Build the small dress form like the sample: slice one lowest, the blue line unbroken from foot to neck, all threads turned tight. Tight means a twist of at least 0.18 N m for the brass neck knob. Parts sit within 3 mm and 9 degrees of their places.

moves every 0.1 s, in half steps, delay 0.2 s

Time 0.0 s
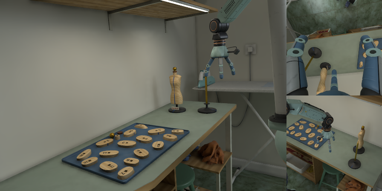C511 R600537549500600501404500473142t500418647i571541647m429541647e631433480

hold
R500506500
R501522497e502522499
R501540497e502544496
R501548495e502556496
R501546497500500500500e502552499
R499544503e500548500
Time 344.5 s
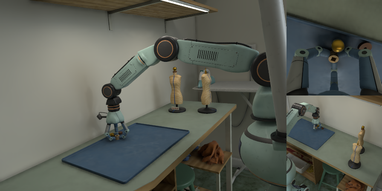C511 R458604518500600500577500564022t500480632i515509632m484509632e527499487

R500484500
R503466501
R519446510
R539432524
R562434536
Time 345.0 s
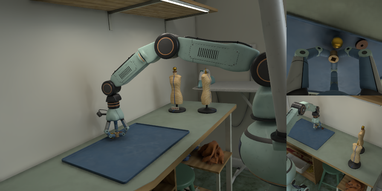C511 R459599518500600500577500564022t500480632i515509632m484509632e528497486

R578446543
R585454548
R589460551499498498500
R589462551
R589466551
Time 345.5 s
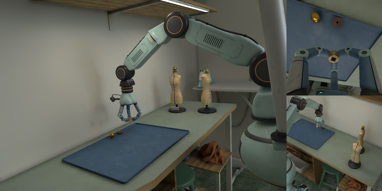C511 R478583529499600500577500564022t500480632i515509632m484509632e540477490

R589468551
R590468552
R590468552
R592468551
R592466551500498500500
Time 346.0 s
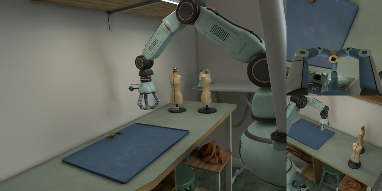C511 R503574544500600500576500565022t500480632i515509632m484509632e554464494

R592466551
R589466551i497497498
R588466549
R588464549
R589462551
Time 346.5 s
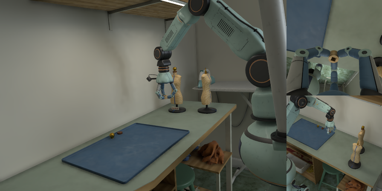C511 R528565558499600500576501566022t500480632i515508632m484509632e568456497

R588460549
R587458547499498498500
R585456548
R585454548
R586452550
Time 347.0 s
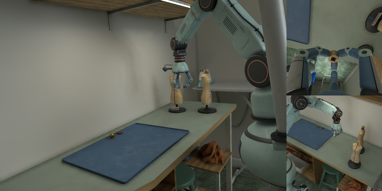C511 R552553572499600500575501566022t500480632i516508632m484509632e579451500

R583450549
R583450549
R582450550
R581452553502498499500
R580456556
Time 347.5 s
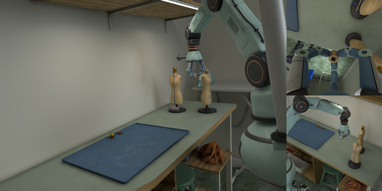C511 R576540585500600500575501566022t500480632i516508632m484509632e589451504

R580460560
R579468566
R571480568
R559490563
R541498548i496499498m503497498
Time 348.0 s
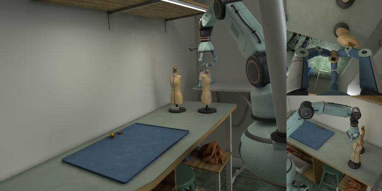C511 R598529602500600500574500567022t500480632i516508632m484509632e599458514

R524502530
R510502513
hold
hold
R475506509500496500500t500501500i498499499m502499499
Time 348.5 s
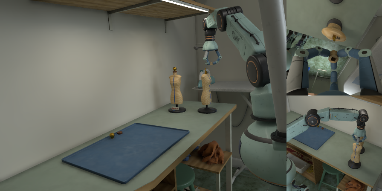C511 R606528611500600500574500567022t500480632i515509632m483509632e605471525

R455512519498494501500
R461512516
R480510509
R492512502
R497518499
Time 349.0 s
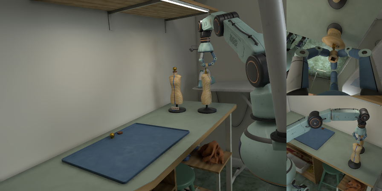C511 R599530614500600499572501569022t500479632i515509632m483509632e602476528

R500522500
R500524500
R502526499
R500528500
R500528500
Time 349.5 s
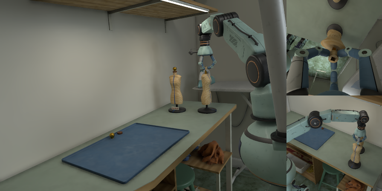C511 R598536614500600499573501569022t500479632i515509632m483509632e601476528

R500526500
R500518500
R500508500i499499499
Rt500501500i500499500m501500500
Rt500499500i501501500m499501500
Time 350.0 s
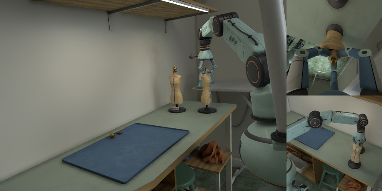C511 R598542614500600499573501569022t500479632i515509632m483509632e601476528

Rt500496500i503502500m497502500
Rt500494500i504503500m495502500
Rt500494500i507504500m494503500
Rt500497500i505503500m496503500
Rm498502500
Rt500501500
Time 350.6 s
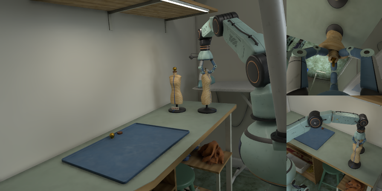C511 R598542614500600499573501569030t500475632i519511632m480511632e601476528

Rm500501500
Rm500500501
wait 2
R500490500
R500478500
R500460500
R496446498500498500500t500496500i503502500m497502500
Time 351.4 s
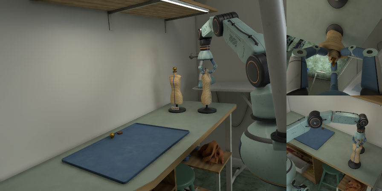C511 R598542614500600499573501569037t500474632i523513632m477513633e601476528

R474456475500492500500
R451476450500486500500
R436504435500480500500t500499500
R429528432500476500500
R427542436500474500500
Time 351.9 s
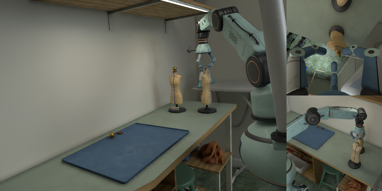C511 R593531609500600500568501573043t500470632i525515632m474515633e598468522

R427542440500472500500
R425544441498472501500
R422544443499470503500
R420542449501468502500
R419542452501468502500
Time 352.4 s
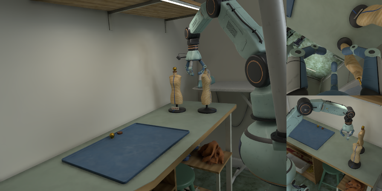C511 R573542591500600500548500588044t500470632i526515632m474515633e589456509

R416542454501468502500
R413540457500466500500
R411538461500466500500
R407536463499466503500
R406532464501464502500
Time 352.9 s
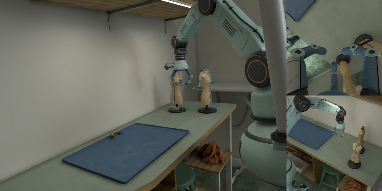C511 R550553578499600501518499598044t500470632i526515632m474515633e579455504

R407530466501464502500
R407530466501464502500
R407530466501464502500
R406528464501466502500
R406528461501466502500
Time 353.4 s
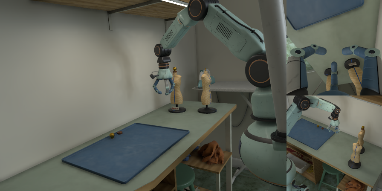C511 R524562568499600501484499599044t500470632i526515632m474515633e567460502

R408526460501466502500
R407526459501466502500
R408528456501466502500
R408528456501468502500
R411530457501468502500
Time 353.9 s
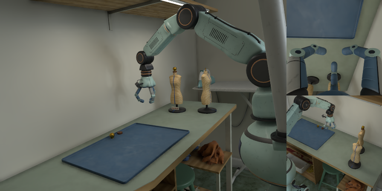C511 R498570557498600501453498588044t500470632i526515632m474515633e554469500

R412534456503470501500
R415538456503472501500
R418544457501472502500
R427550461500474500500
R438550468500480500500
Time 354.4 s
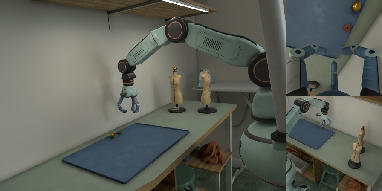C511 R473579544497600502429497571044t500470632i526515632m474515633e540483496

R460540479501486502500
R480526489501492502500
R493512495501496502500
R497504499
hold
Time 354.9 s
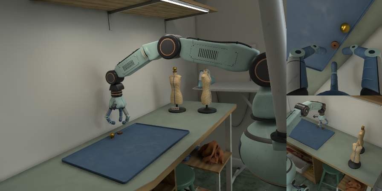C511 R459590536497600502418497557044t500470632i526515632m474515633e532498494

hold
R507524496
R512548493
R512552493
R509546495
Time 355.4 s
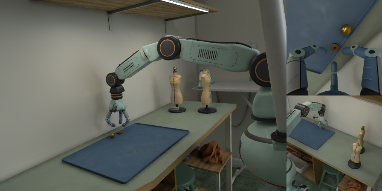C511 R460594536497600502418496557044t500470632i526515632m474515633e531498494

R503534498
R502524499
R500514500
hold
R498502501
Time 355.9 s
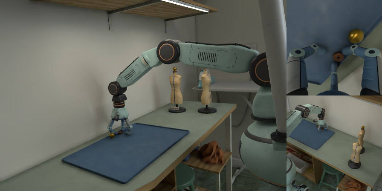C511 R462604535497600502418496557044t500470632i526515632m474515633e531502494

Rt500507501i495497501m505497500
Rt500510501i490494501m510494500
Ri493496500m508496499
Rt500502499i497499498m503498498
R500504500t500500498i497499497m503499497
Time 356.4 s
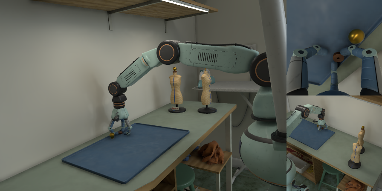C511 R461604535497600502418496557032t500476633i521512633m479512633e530503494

hold
hold
hold
R500496500
R500490500
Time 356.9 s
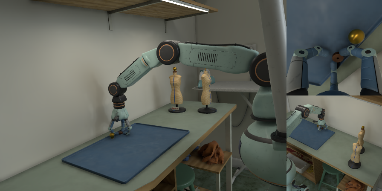C511 R461605535497600502418496557030t500478631i521511632m479511632e530503494

R500484500
R500482500
R500478500
R500476500
R500484500
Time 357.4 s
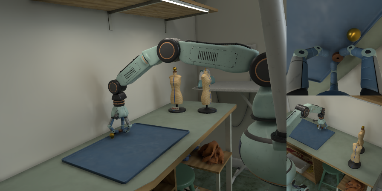C511 R461602535497600503418496557030t500478631i521511632m479511632e531501494

hold
hold
hold
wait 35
R504486502
R512470505
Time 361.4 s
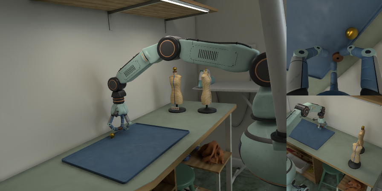C511 R461598535497600503418496557030t500478631i521511632m479511632e531499494

R534452515500502500500
R557442527500506500500
R576442537500510500500
R586450541499514498500
R588456542499516498500
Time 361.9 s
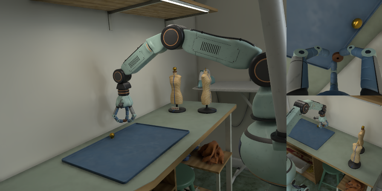C511 R468589538496600503419495559030t500478631i521511632m479511632e536488495

R591458542499518498500
R594462543499518498500
R594464543499520498500
R592464544499520498500
R592464544499520498500
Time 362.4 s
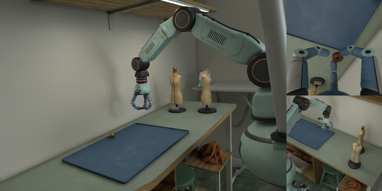C511 R496576551497600503430496572030t500478631i521511632m479511632e551470498

R594466543500520500500
R594466543500522500500
R593464541499522498500
R593464541499522498500
R593462541501522497500
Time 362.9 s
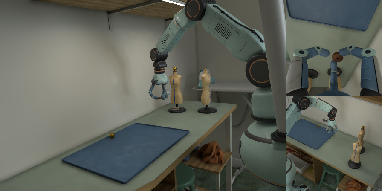C511 R522566564497600503446496584030t500478631i521511632m479511632e565460500

R594462540501522497500
R594460540500524500500
R592460540500522500500
R592458540501522497500
R592456540501522497500
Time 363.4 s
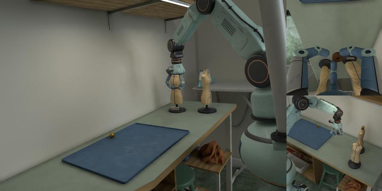C511 R548555575498600503465496594030t500478631i521511632m479511632e577454502

R592456540500522500500
R589456539500522500500
R589456539501520497500
R590454541501520497500
R588454542500520500500
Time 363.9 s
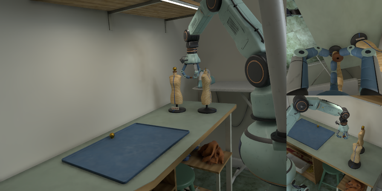C511 R573543586499600504486496599030t500478631i521511632m479511632e588451503

R589454543500518500500
R585454548499518498500
R577458558501518497500
R557478571502514499500
R537494578502512499500
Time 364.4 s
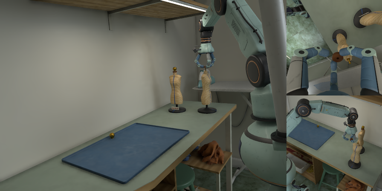C511 R597530599500600503504497600030t500478631i521511632m479511632e598454510

R521504562500510500500
R511506535
R503504517502502499500
hold
hold
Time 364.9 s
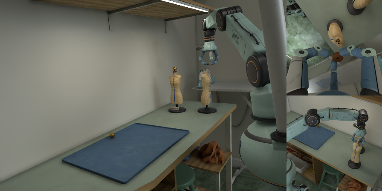C511 R605529614500600503512497599030t500478631i521511632m479511632e604470524

hold
hold
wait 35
R479504491502500499500
R461508483503500498500
R463508484503500498500
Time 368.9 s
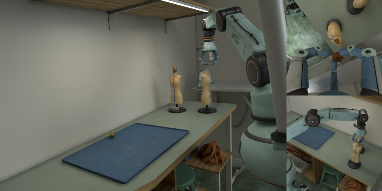C511 R605529614501600504513496599030t500478631i521511632m479511632e604471525

R479508491
R495510499
R500512500
R500512500
R498508501
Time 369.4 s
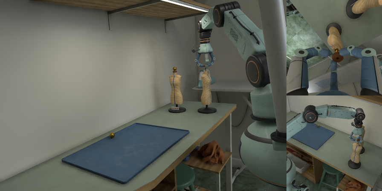C511 R598531611502600506512494599030t500478631i521511632m479511632e600466521

R500508500
R500508500
hold
hold
hold
